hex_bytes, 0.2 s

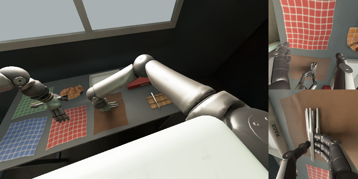R -224 675 324, -12 92 36, 25 38 -89, 9, tips 0 -16 145, 23 11 147, 0 10 146, -23 9 146. L -458 559 243, 0 100 1, -31 -1 95, 126, tips 0 76 145, 23 -74 147, 0 -74 147, -23 -74 147. Base. Head -18 54. Camera 1545, 0 81 59, 100 0 0

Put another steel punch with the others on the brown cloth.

8157FF807800800800FFF800800800800800800800800800800800800800800800800800800000800800800800800800800800800800800800800800800800800
